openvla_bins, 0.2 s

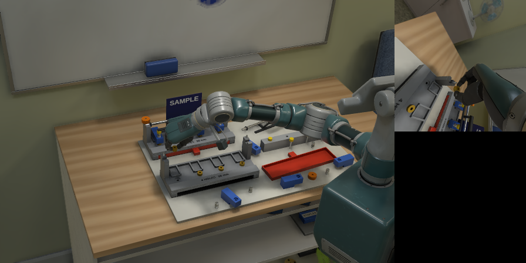R -68 47 1686, -20 42 88, -94 17 -29, 4, tips 15 33 124, 16 60 125, 7 45 63, -10 42 56, -22 41 51. Camera 1197, 4 -80 -60

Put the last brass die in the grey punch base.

133 155 131 136 122 128 0 128 128 128 128 128 128 128 128 128 128 128 128 128 128 128
